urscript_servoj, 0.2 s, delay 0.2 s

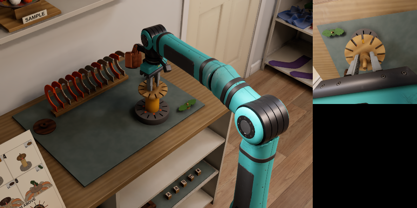R joints 3 1 97 0 83 -17, 663 -34 162, 0 0 -100, -24 97 0, 30. Base. Camera -365 741 1176, 60 -46 -65, -59 -81 3
servoj([0.0565, 0.0100, 1.6896, 0.0021, 1.4424, -0.2977])
rq_move(185)
set_base([0.000, 0.000, 0.0000])

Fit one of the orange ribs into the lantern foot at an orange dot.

servoj([0.0558, 0.0111, 1.6781, 0.0025, 1.4536, -0.2969])
rq_move(158)
